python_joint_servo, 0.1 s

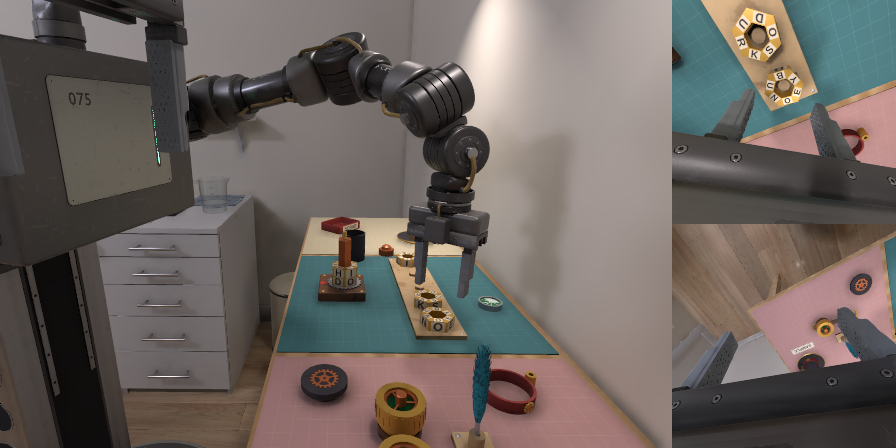R joints -26 141 50 117 -75 44 157, 421 -319 1124, 0 0 -100, 0 100 0, 110. L joints 105 -1 -123 60 -68 30 38, 631 83 885, -2 0 -100, 91 -42 -1, 62. Torso joints 654. Base. Camera 609 -506 1138, -24 93 -27, 97 25 1
right.servo_j([-0.452, 2.467, 0.874, 2.041, -1.312, 0.767, 2.735])
right.gripper.move(0.110)
left.servo_j([1.835, -0.024, -2.148, 1.045, -1.189, 0.529, 0.656])
left.gripper.move(0.062)
torso.move(0.654)
base.move(0.000, 0.000, 0.000)

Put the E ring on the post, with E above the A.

right.servo_j([-0.452, 2.466, 0.874, 2.042, -1.312, 0.767, 2.735])
left.servo_j([1.806, -0.027, -2.149, 1.041, -1.170, 0.494, 0.667])
